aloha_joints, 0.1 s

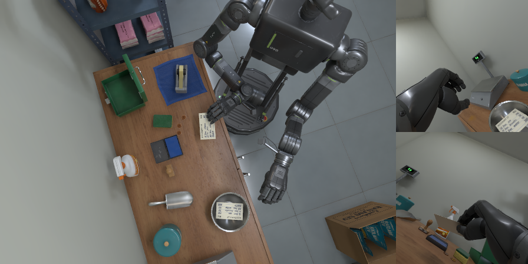R joints 13 24 -67 107 -86 -93 89, 412 -140 974, 85 -40 -35, 32 -15 93, 0, tips 16 42 124, 21 53 126, 4 53 125, -12 52 121, -28 50 109. L joints 30 -2 -9 109 -14 -55 13, 617 164 1152, 75 3 -66, -66 -5 -75, 26, tips 15 -26 124, 21 -67 125, 4 -68 125, -12 -68 121, -28 -70 110. Torso joints 381. Camera 634 -110 2155, -12 -6 -99, -45 89 0
[0.523, -0.038, -0.150, 1.901, -0.252, -0.954, 0.224, 0.27, 0.015, -0.026, 0.124, 0.021, -0.067, 0.125, 0.004, -0.068, 0.125, -0.012, -0.068, 0.121, -0.028, -0.070, 0.110, 0.222, 0.412, -1.173, 1.871, -1.494, -1.620, 1.553, 0.00, 0.016, 0.042, 0.124, 0.021, 0.053, 0.126, 0.004, 0.053, 0.125, -0.012, 0.052, 0.121, -0.028, 0.050, 0.109, 0.381]

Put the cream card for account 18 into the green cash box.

[0.523, -0.038, -0.150, 1.900, -0.252, -0.954, 0.224, 0.27, 0.015, -0.026, 0.124, 0.021, -0.067, 0.125, 0.004, -0.068, 0.125, -0.012, -0.068, 0.121, -0.028, -0.070, 0.110, 0.273, 0.442, -1.045, 2.023, -1.284, -1.618, 1.375, 0.00, 0.017, 0.057, 0.118, 0.020, 0.042, 0.121, 0.004, 0.050, 0.123, -0.013, 0.053, 0.121, -0.028, 0.050, 0.109, 0.382]
